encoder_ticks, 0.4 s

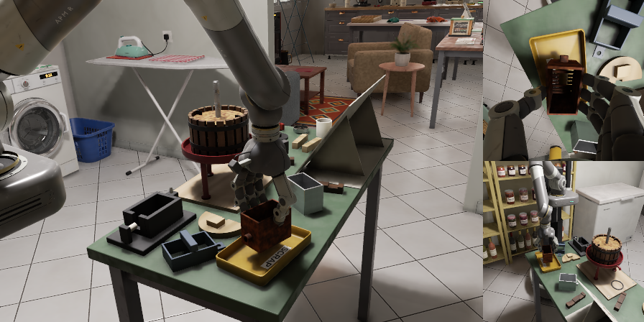R joints 56 45 31 106 -45 44 -91, 519 -264 1021, 1 3 -100, 25 97 3, 58, tips 0 -41 176, 30 40 178, 0 40 178, -30 40 178. Torso joints 953. Base. Camera -202 -735 1495, 74 55 -38, 58 -81 -4
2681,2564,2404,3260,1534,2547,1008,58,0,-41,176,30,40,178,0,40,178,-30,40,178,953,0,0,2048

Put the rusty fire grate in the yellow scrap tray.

2667,2589,2387,3252,1525,2524,1025,43,0,-16,169,30,26,175,0,26,175,-30,26,175,953,0,0,2048
